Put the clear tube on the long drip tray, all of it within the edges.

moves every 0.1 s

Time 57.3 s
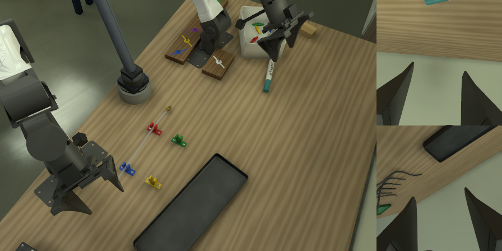C558 R461667309554564445582475552075 L572675419550573453568501573075

hold
L496501492500504500500
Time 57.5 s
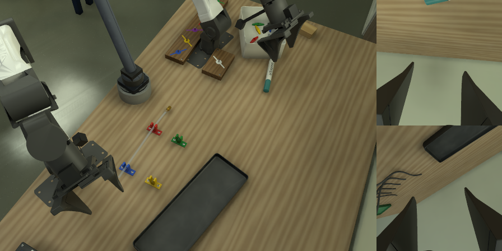C558 R461667309554564445582475552075 L572675419550573453568501573075

L490503479500510500500
L480505462501518501500
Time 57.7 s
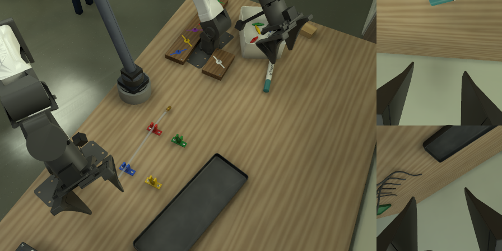C558 R461667309554564445582475552075 L570676415546573449573501568075

L469508447501524501500
L460509441502528501500
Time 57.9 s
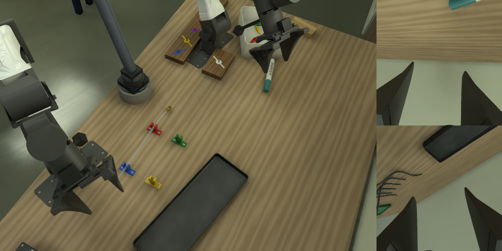C558 R461667309554564445582475552075 L564678406537574444583501556075

L453507439501529500465
L446506442501529500500
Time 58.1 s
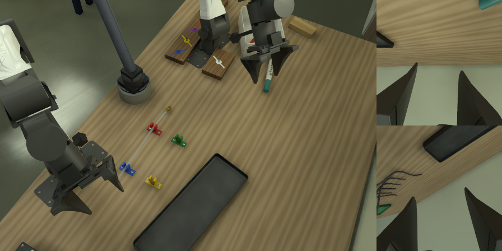C558 R461667309554564445582475552075 L556680397526575440591501541053

L441506446500529500500
L436505452500528500500
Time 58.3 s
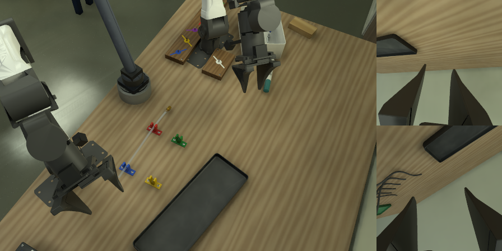C558 R461667309554564445582475552075 L545681389515576436597501524040

L433505459500527499500
L429505466500527499500
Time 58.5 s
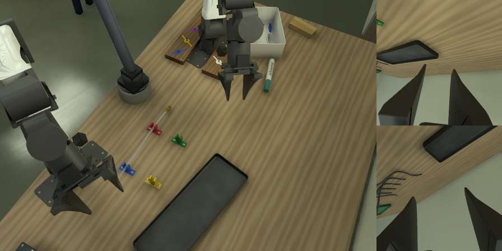C558 R461667309554564445582475552075 L534682383505576435600500508040

L426506472501526499500
L424506479501525500500
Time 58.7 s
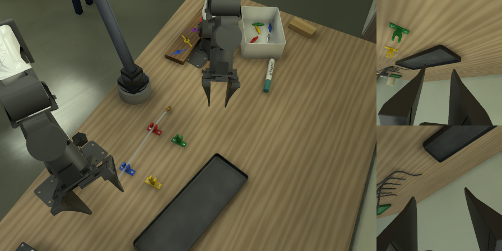C558 R461667309554564445582475552075 L521684379495577436600500492040

L423506484501525500500
L422505490500525500500
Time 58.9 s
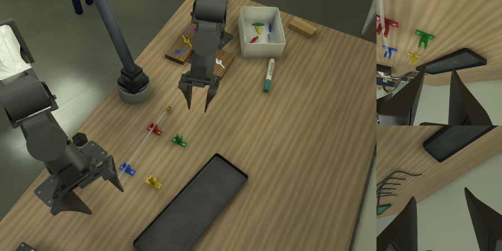C558 R461667309554564445582475552075 L508685377485577438597500477040

L422505496500524499500
L429504500500521499500
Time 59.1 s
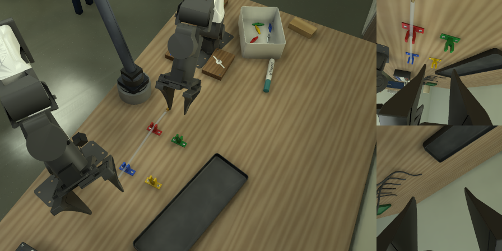C558 R461667309554564445582475552075 L495686377477578442593500464040

L441503503500517500500
L460501503500512500500
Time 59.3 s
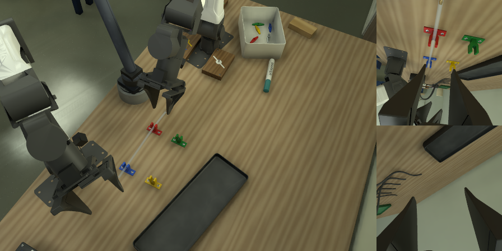C558 R461667309554564445582475552075 L486687379472578445589500455040

L477499501
L489498498
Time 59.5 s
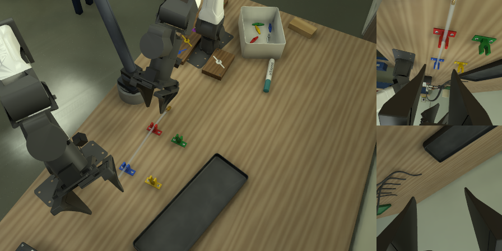C558 R461667309554564445582475552075 L483687379470578446588500452040

hold
hold
L494507488
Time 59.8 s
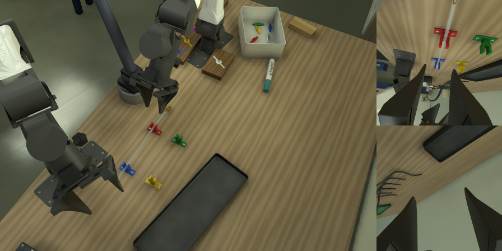C558 R461667309554564445582475552075 L483687379470578446587500451040

L489520474500498501500
L485531464501497501500
